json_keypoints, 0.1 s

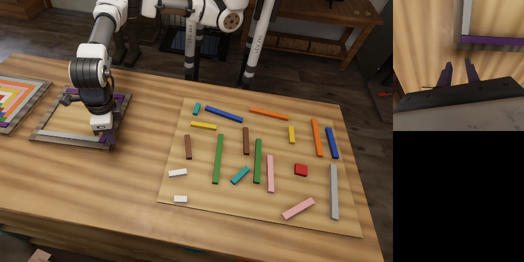R 761 -268 81, 0 -1 -100, -94 -33 0, 31. Base. Camera 1125 13 641, -61 -6 -79, -17 98 6
{"arm": {"points": [760.9, -267.7, 201.4, 784.4, -260.0, 81.3, 736.8, -276.9, 81.5]}, "base": [0.0, 0.0, 0.000]}

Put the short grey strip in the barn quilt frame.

{"arm": {"points": [762.6, -211.9, 201.4, 784.8, -201.1, 81.2, 738.9, -222.5, 81.5]}}
